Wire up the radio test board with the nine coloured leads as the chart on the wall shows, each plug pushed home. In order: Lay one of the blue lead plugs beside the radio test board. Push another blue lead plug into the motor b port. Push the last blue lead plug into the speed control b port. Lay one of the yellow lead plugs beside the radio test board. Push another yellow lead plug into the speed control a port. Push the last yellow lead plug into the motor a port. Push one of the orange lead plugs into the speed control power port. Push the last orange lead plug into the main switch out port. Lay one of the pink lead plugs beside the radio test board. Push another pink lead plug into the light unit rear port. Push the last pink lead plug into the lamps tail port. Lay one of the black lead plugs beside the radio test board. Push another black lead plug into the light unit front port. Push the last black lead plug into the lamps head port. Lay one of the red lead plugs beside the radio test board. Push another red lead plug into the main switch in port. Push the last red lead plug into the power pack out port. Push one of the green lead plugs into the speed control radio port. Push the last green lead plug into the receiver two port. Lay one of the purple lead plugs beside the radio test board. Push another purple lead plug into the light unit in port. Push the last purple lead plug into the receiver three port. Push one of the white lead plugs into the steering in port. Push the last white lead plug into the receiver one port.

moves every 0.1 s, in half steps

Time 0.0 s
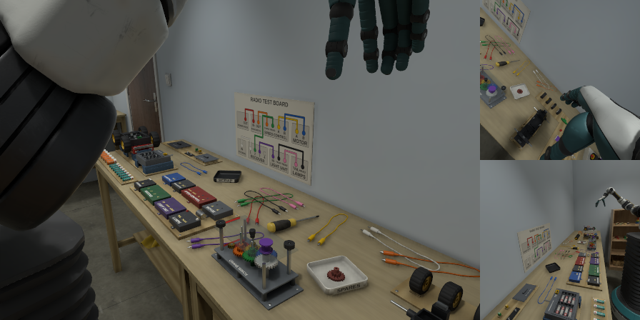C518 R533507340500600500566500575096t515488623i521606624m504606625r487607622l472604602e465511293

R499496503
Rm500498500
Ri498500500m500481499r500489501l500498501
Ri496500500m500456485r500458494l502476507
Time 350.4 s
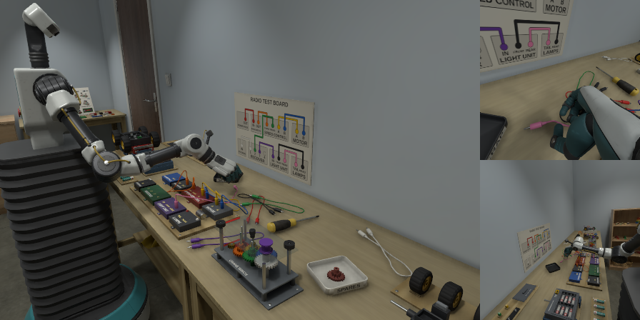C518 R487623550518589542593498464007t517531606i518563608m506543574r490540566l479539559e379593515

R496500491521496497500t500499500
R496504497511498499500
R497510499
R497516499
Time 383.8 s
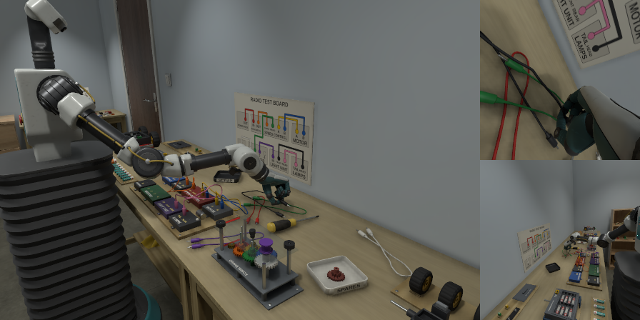C518 R531631506528593475567500575000t517544606i519552608m506543569r490540561l479540555e424583490

R515478484t502504496i501495494m500500502r500500502l500500502
R521470479t501491501i499508499m500500505r500501504l500500502
R519472480t501486501i499511500m500500505r500500504
R512480488m500500502l500500502
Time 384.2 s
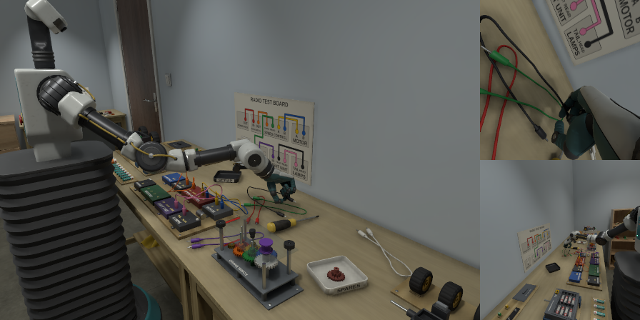C518 R535626502528593475567500575003t518534606i518561607m506543574r490540565l478539557e427578491

R504488494i499505501m500500501
Rr500500501l500500502
hold
hold
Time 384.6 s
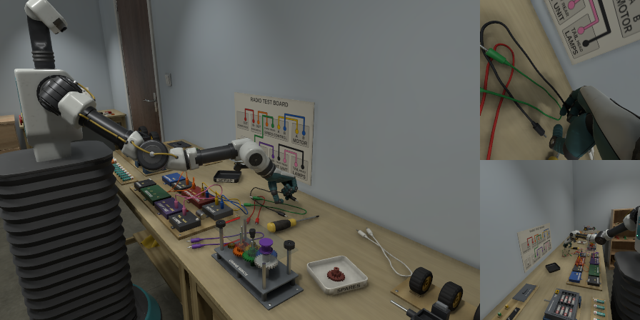C518 R536626502528593475567500575008t518530607i518564608m506543574r490540566l478539559e428577491

hold
hold
hold
R489494496499510503500
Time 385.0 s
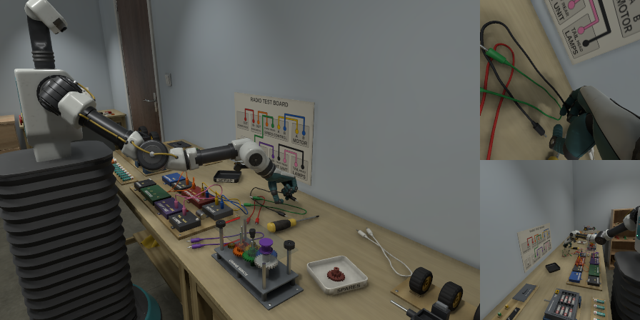C518 R536626502528593475567500574008t518530607i518564608m506543574r490540566l478539559e428577491

R482494491497520504500
R476494487499530503500
R473496484498536501500
R473496484500536500500
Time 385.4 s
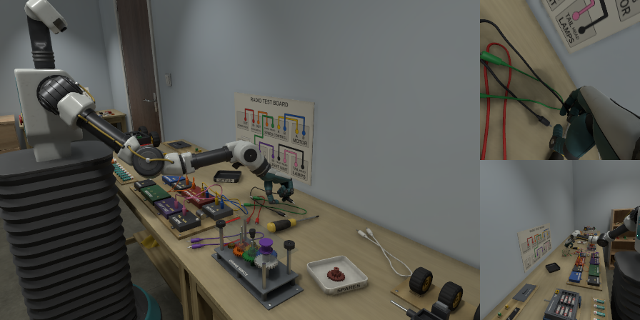C518 R531626498520593469581502558008t518530607i518564608m506543574r490540566l478539559e424582489

R475496485499532498500
R481494487500526496500
R484496490500520496500
R488494494
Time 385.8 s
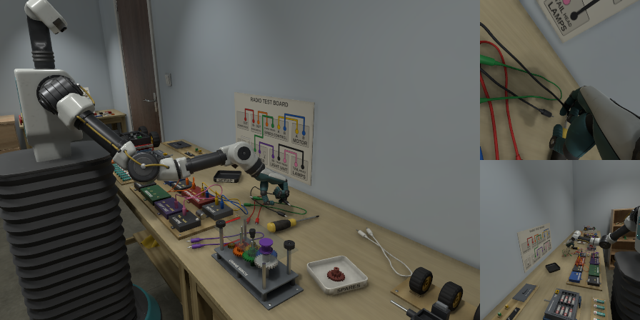C518 R528626496517593467590500544008t518530607i518564608m506543574r490540566l478539559e420586488

R493496499500504500500
hold
hold
hold
hold
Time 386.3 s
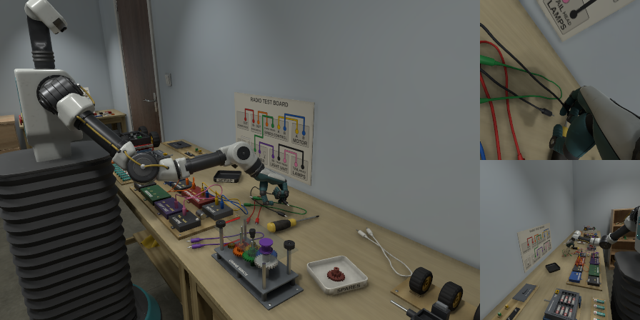C518 R527626496516593466590500543008t518530607i518564608m506543574r490540566l478539559e420586488

R504496505498490501500
R513496509499478503500
R520494515499468503500
R524494517499464503500
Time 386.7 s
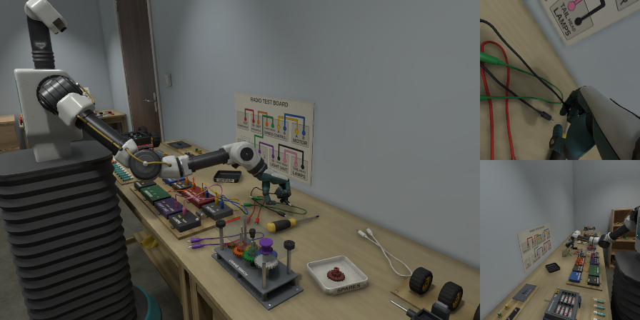C518 R530626497519593468584502554008t518530607i518564608m506543574r490540566l478539559e423583489

R522494518500466500500
R519494516501470497500
R512496512503476496500
R509496509503482496500
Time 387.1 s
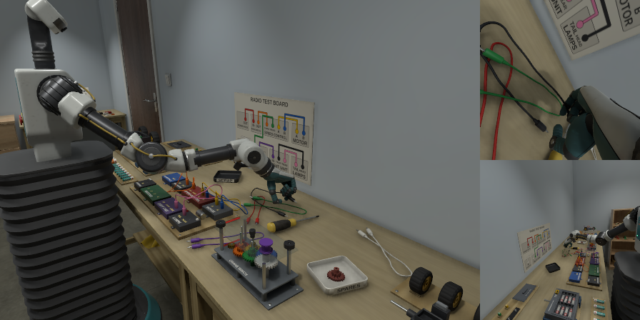C518 R535626501526593473570501571008t518530607i518564608m506543574r490540566l478539559e427578491

R503496507501490497500
hold
R496496502
hold
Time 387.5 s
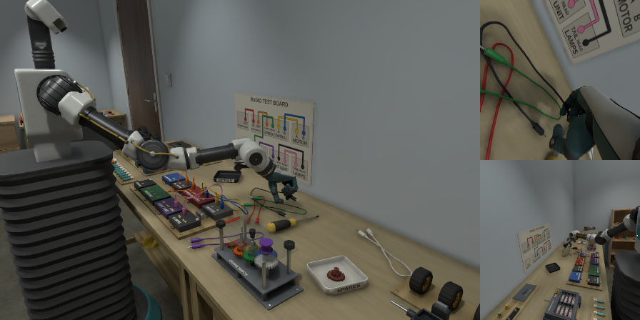C518 R536626502528593474567500574008t518530607i518564608m506543574r490540566l478539559e428577492

hold
hold
R499500512
R503504525
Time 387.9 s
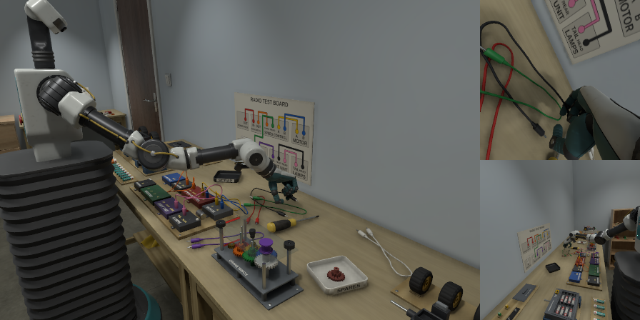C518 R536626503528593475567500574008t518530607i518564608m506543574r490540566l478539559e428577492

R506508535
R506506535
R503508534
R503508530
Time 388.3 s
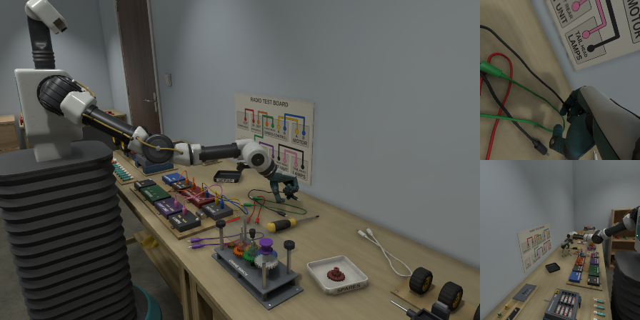C518 R538629510528593474567500574008t518530607i518564608m506543574r490540566l478539559e431574499

R501514520
R499518507
R496512500
hold
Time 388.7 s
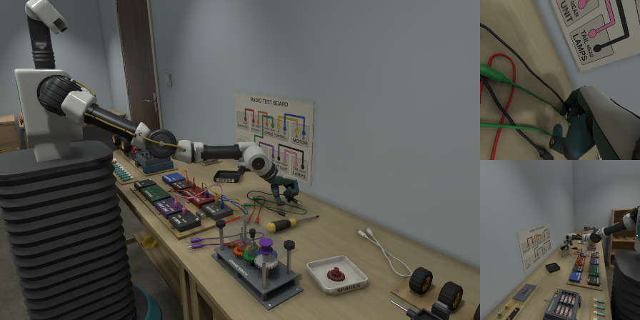C518 R539632511528593474567500574008t518530607i518564608m506543574r490540566l478539559e432571503

hold
hold
hold
hold
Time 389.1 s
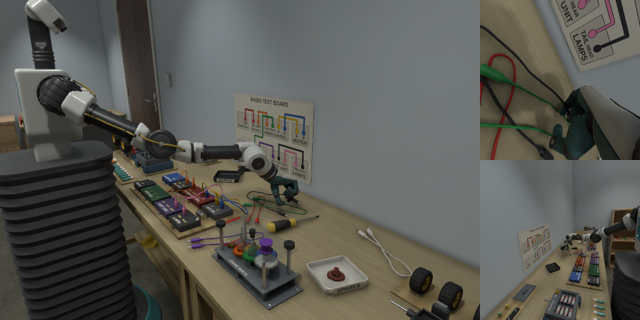C518 R539632511528593474567500574008t518530607i518564608m506543574r490540566l478539559e432571503

R493494499
hold
hold
hold
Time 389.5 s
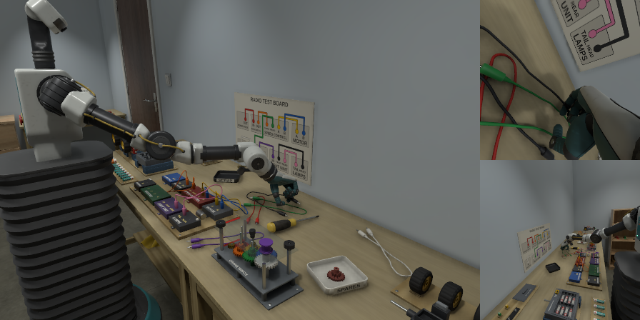C518 R538632511528593474567500574008t518530607i518564608m506543574r490540566l478539559e432572503

hold
Rt499494500i499506500
Rt497483504i497517503
Rt497485506i498518506
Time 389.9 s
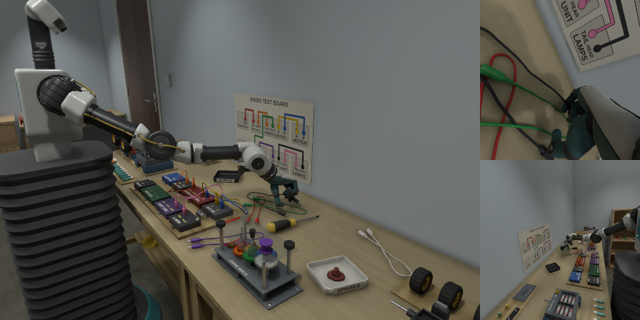C518 R538632511528593474567500574025t516519609i516575610m506543574r490540566l478539559e432572503

Rt497488505
hold
Rt499497501i500501501
Rt500499501
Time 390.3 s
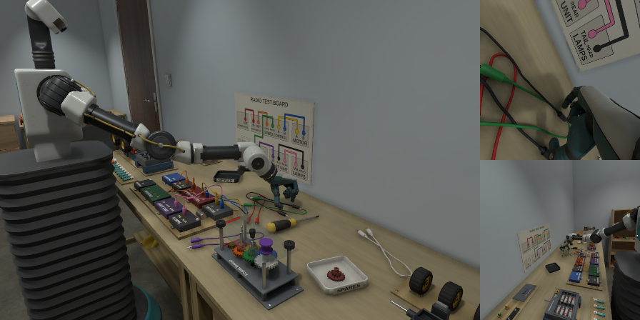C518 R538632511528593474567500574038t514511613i515583614m506543574r490540566l478539559e432572503

Rt501500500
hold
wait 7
R496472500t502511493i502488493
R495452498t502512493
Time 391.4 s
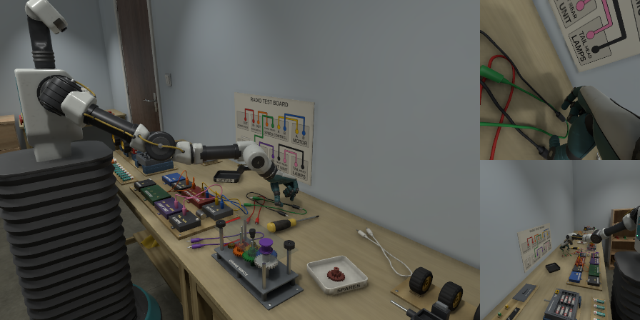C518 R539630511528593475567500574027t516517610i517575610m506543574r490540566l478539559e432572502

R495442489i501491495
R492452475500502500500t501508498i500494499
R495462453500504500500t501508500i500495500
R495474438500508500500i501495500
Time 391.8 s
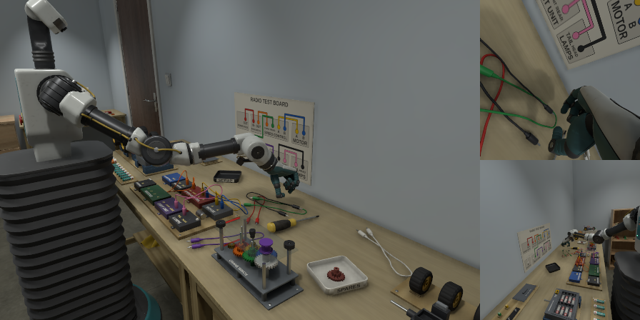C518 R538621505527593474569500573012t517528606i517567608m506543574r490540566l478539559e430574496

R496486431500508500500t500499500i501496500
R494496436500506500500t500499500i500497500
R494502459t500501500
R494506483500502500500t500501500
